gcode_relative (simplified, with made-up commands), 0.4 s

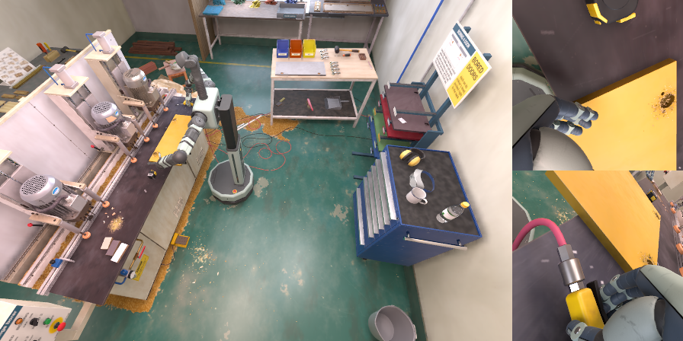R 403 -479 873, -1 0 -100, 12 99 0, 26, tips 21 26 103, 16 68 106, 3 61 105, -10 65 103. L 420 299 962, 44 -90 -5, 2 -5 100, 81, tips 13 10 103, 17 -89 104, 4 -90 105, -10 -90 102. Base. Camera -496 1329 2351, 8 -56 -82, -100 -9 -4

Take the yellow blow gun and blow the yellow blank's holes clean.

T1 G91 G1 X-24.3 Y31.0 Z45.0 A-2.0 B6.3 C-2.8 S11.2
T1 M100 (thumb) -2.5 0.5 -1.4
T1 M100 (index) 0.4 1.0 0.4
